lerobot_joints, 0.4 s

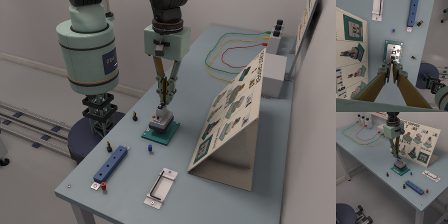R joints 32 36 111 0 33 -122, 634 -369 130, 0 0 -100, -100 0 0, 7. Torso joints 159. Camera 928 -1038 629, -31 73 -61, 91 41 2
{"j1.pos": 31.6, "j2.pos": 35.6, "j3.pos": 111.4, "j4.pos": 0.4, "j5.pos": 33.1, "j6.pos": -121.7, "grip.pos": 4, "t1.pos": 158.9}

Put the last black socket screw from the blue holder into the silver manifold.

{"j1.pos": 31.6, "j2.pos": 36.3, "j3.pos": 111.8, "j4.pos": 0.4, "j5.pos": 31.9, "j6.pos": -121.7, "grip.pos": 0, "t1.pos": 158.9}
